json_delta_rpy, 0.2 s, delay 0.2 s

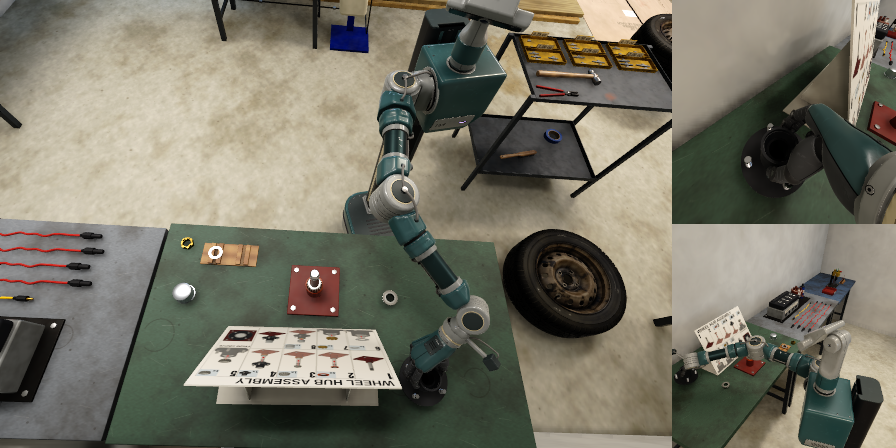R 781 -262 71, 45 3 -89, 6 -100 0, 55, tips 15 7 124, 24 77 126, 7 77 125, -10 40 66, -21 39 60. Base. Camera 739 -552 964, -43 16 -89, 22 97 7

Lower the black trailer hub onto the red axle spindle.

{"arm": {"grip": 0.37, "thumb": {"thumb_x": 2.0, "thumb_y": 21.4, "thumb_z": -9.9}, "index": {"index_x": -1.4, "index_y": -11.3, "index_z": -4.4}, "middle": {"middle_x": -0.1, "middle_y": -11.1, "middle_z": -5.3}, "ring": {"ring_x": 0.0, "ring_y": 0.0, "ring_z": -1.0}, "little": {"little_x": 1.0, "little_y": 0.0, "little_z": -1.1}}}
